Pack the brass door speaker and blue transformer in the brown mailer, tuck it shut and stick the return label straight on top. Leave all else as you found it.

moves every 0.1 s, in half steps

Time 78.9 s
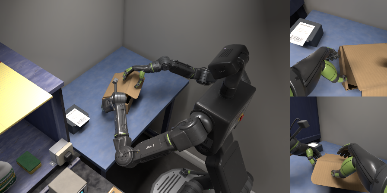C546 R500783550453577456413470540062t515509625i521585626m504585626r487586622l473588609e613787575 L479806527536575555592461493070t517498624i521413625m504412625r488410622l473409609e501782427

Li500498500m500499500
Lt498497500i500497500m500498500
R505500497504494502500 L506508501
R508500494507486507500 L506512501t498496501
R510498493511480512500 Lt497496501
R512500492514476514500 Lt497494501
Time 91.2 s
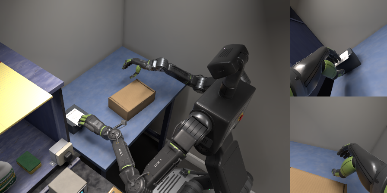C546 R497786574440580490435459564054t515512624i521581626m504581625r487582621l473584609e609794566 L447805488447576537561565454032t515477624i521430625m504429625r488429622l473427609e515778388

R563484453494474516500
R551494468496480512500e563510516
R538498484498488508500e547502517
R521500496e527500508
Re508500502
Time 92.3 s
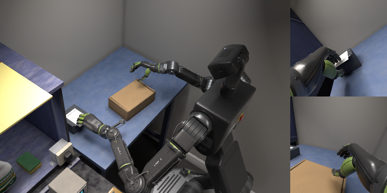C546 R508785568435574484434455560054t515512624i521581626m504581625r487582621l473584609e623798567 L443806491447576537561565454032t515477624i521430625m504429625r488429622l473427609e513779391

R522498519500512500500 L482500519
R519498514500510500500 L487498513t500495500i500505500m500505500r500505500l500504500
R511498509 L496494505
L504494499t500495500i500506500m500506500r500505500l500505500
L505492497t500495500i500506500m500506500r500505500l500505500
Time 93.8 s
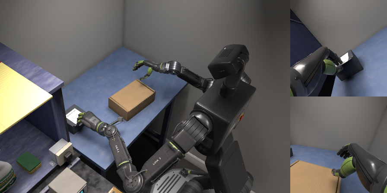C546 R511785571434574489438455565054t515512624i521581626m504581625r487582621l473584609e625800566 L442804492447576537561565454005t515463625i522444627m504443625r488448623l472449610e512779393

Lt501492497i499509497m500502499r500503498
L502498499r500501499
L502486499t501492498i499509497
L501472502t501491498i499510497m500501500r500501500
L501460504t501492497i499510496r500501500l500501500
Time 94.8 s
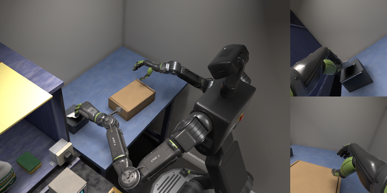C546 R511785571434574489438455565054t515512624i521581626m504581625r487582621l473584609e625800566 L440786494447576537561565454000t514459624i520449626m504446625r487450621l473451610e506770393

L505434511i500508497r500501500
L519438518502502503500
L548460535504502507500
L576484553504502507500
L586498560506504508500
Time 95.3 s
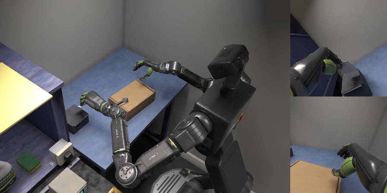C546 R511785571434574489438455565054t515512624i521581626m504581625r487582621l473584609e625800566 L449774502445573540558568455000t515459624i521450626m504446625r487451621l473451610e503771398

L587504562506504508500e504550550
L589504561506504508500i499507498m500503498r500501500e508550555
L588502559507504510500e512554562
L588506559508504509500e519556564
L589506558507504507500e523554567
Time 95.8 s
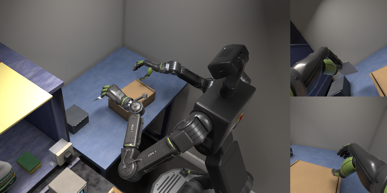C546 R511785571434574489438455565054t515512624i521581626m504581625r487582621l473584609e625800566 L472776520441566546550575458000t514460624i521450625m504446624r487452621l473451610e506786414

L588508557506504508500e528552568
L588508557507504510500e534550566
L588508557508504509500e540546567
L587508555508504509500e542540563
L580508552508504509500e542534559
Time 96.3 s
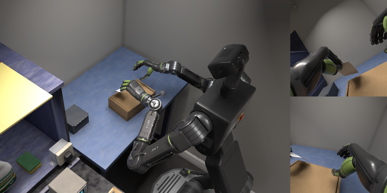C546 R511785571434574489438455565054t515512624i521581626m504581625r487582621l473584609e625800566 L496778536437557553542582461000t514460624i521450625m504446624r487452621l473451610e516799432

L572508546507504507500e537526552
L554506534503504505500
L535502520502502503500
L517500508
Lt502490497i499505498m500504498r500501500
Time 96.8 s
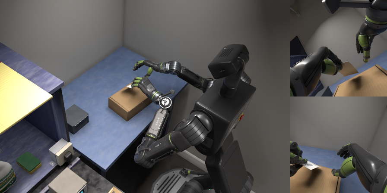C546 R511785571434574489438455565054t515512624i521581626m504581625r487582621l473584609e625800566 L509780544436552556538585464000t514460624i521450625m504446624r487452621l473451610e524804441

L501498497500502500500
hold
hold
hold
hold
L499498498
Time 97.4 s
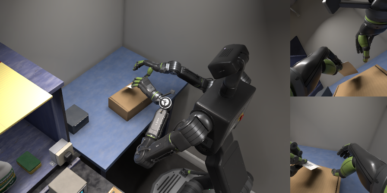C546 R511785571434574489438455565054t515512624i521581626m504581625r487582621l473584609e625800566 L509780544436553556538585463000t514460624i521450625m504447624r487453621l473451610e523804441

L498498497
hold
hold
hold
L501510497509496492500
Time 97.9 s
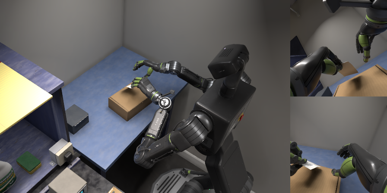C546 R511785571434574489438455565054t515512624i521581626m504581625r487582621l473584609e625800566 L508780544437553557538585464000t514460624i521450625m504447624r487453621l473451610e523803441

R501498497 L501520494516494484500
R491504489 L503526491518492483500
R478510481500498500500 L507530488513494484500
R464516471500494500500 L510532486504496485500e517510489
R452522465500494500500 L514530486494498487500e511506491
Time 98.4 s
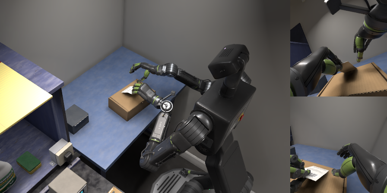C546 R505788567435574487437455563054t515512624i521581626m504581625r487582621l473584609e621801563 L510788542442556559553581475000t514460624i521450625m504447624r487453621l473451610e530808438

R447526461501494502500 L514532486491500489500e509504492
R450524461501494502500 L512534489491500489500
R463518470500496500500 L506532494492500491500t502489496i500504499m501504498r500501500
R477512479 L503526498493500493500
R489516491500498500500 L503514498
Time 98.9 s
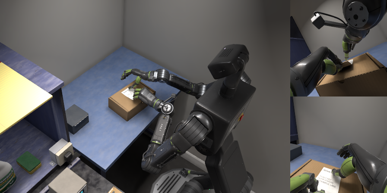C546 R494794559435574485434455560054t515512624i521581626m504581625r487582621l473584609e612802557 L512797540447565554559574469000t515459624i521449626m504446624r487452622l473451610e532809436

R498522497 Lt502491497r501502499
R503524501 L500504500499500498500
R503520501
R502518499
hold
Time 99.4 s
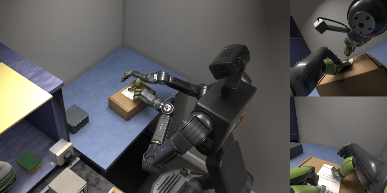C546 R495797559435574484434455560050t518517624i521581626m504581625r487582621l473584609e613803556 L513797540447565554559574469000t515459624i521449626m505446624r488452622l473451610e532809436

Rt496495501
Rt495493501
Rt494492501 L500500500
Rt494491500
Rt493490500
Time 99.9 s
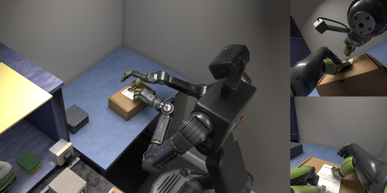C546 R495797559435574484434455560049t518517624i521581626m504581625r487582621l473584609e613803556 L513797540447566554560574469000t515459624i521449626m505446624r488452622l473451610e532809436

Rt493489500 Lr501504498
Rt492488500 L500500500
hold
Rt491487499
Rt491486499
Lt501492497
Rt491485499 Lt500496499i500502499m500502499r500501499
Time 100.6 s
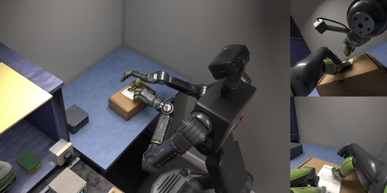C546 R494797558434574484434455560051t517515624i521581626m504581625r487582621l473584609e613803556 L513797540447566554560574469000t515460624i521450626m505446624r488453622l473451610e532809436

Rt490485499 Lt500501500i500499500m500499500r500499500
Rt490485499 Lt500502500i500497501m500497500r500497500l500497500
Rt490484499 Lt500504500i500494501m500495500r500496500l499495500
Rt490484499 L500498500t500507500i500486500m500494501r501491500l500487500
Rt489484499 Lt500508500i500488500r500492500l500488500
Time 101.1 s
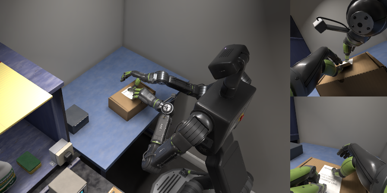C546 R494797559434574484434455560052t516514624i521581626m504581625r487582621l473584609e613803556 L512797540447566554560574468009t514466624i521442627m505441625r488445622l472442610e532809436

Rt489483499 Lt501508500i500490500r500491500
Li500499499
Rt489483498 L504494495t501507500i500499499m500496500r500494500l500496500
L512490489
Rt490484498 L516488480t501505500
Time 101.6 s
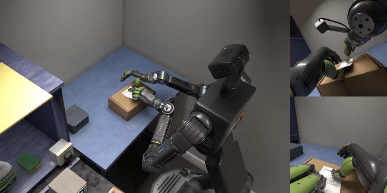C546 R494796558434573483434455560057t516509624i521581626m504581625r487582621l473584609e613803556 L513796539447566554560574469023t516474624i521436625m505436625r488436622l473434610e533809436

Rt489487498 L517488472
Rt489490498 L515490468
Rt488494498 L512490471t499501500
R499508503t488495498 L507494481t499496500
R498490504t488496499 L501498494t499495500
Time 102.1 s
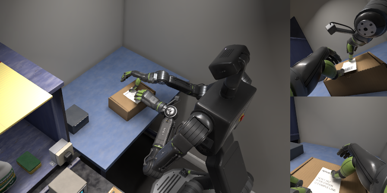C546 R494796558435574483434456560060t514506624i521581626m504581625r487582621l473584609e613803556 L516794532447566554560574469023t516474624i521436625m505436625r488436622l473433610e534810431

R506484498t489498499
R522492486t494502499
R529498476t500504499 Lt500499500
R528500474t503504500
R520508479500502500500t507504501
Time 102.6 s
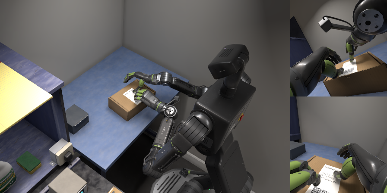C546 R499795554435574484434455560057t507509623i521581626m504581625r487582621l473584609e616805555 L516794532447566554560574469020t515471624i521436625m505436625r488436622l473433610e534810431

R508518490t508503502
R501522497t506503501
R500528500t503500501
R500528500t500497501
Rt498494501
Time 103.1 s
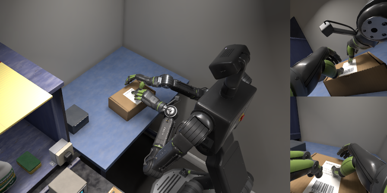C546 R501798553434574484435455561046t520520624i521581626m504581625r487582621l473584609e618806553 L516794532447566554560574469020t515471624i521436625m505436625r488436622l473433610e534810431

Rt495491501
Rt494488501
Rt493487501
Rt492485501
Rt491484501 L497500499
Rt490483500 L496502501
Rt490482500
Rt489480500
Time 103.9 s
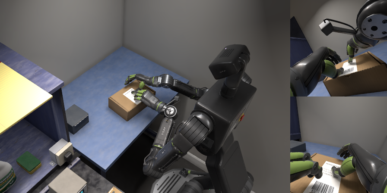C546 R500798553434574484435455561048t518518624i521581626m504581625r487582621l473584609e618806553 L516794532447566554560574469020t515471624i521436625m505436625r488436622l473433610e534810431

Rt489479499 L497500499
Rt488479499
R499524498502500496500t488478498 L496498498
Rt488477498 L492492491506500501500
R499520498t487476497 L482484483508500502500t500508500i500492500m499492500r500491500l500491500
R499502498t487475497 L460480479510502501500t500515500i500485500m499485500r500489500l500487500e471482467
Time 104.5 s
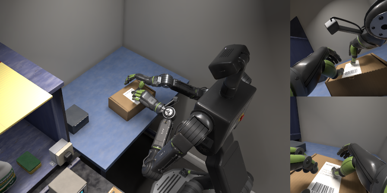C546 R500797553435574484434455561051t517515624i521581626m504581625r487582621l473584609e617806553 L513792530447563557559575472029t515475624i521431625m504431625r488431622l472428610e532809428

R501488497t487475497 L440478478512502499500r500488500l500487500e457474461
R511492491t489480497 L425474478511500498500m500493500r500492500e456470462
R523500480t493489497 L419468479509500496500e456466467
R538506470t496494498 L421460478506500494500e454462471
R543508467502498499500t497498498 L425454473504498492500e453458473
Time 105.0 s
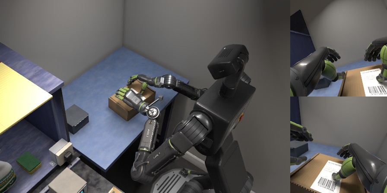C546 R505795548435575484434456561064t510502623i521581626m504581625r487582621l473584609e619807551 L491784524450560562562575477050t515486624i521421625m504421625r488420622l472418610e520800418

R536506471t498500499 L429456466504498492500e457454464
R526508481502500499500t500503499 L434460455503500493500
R515516490 L448468448501500494500
R507524496t502500500 L462478446502500496500
R502532499t502498500e513502501 L477488458503502498500
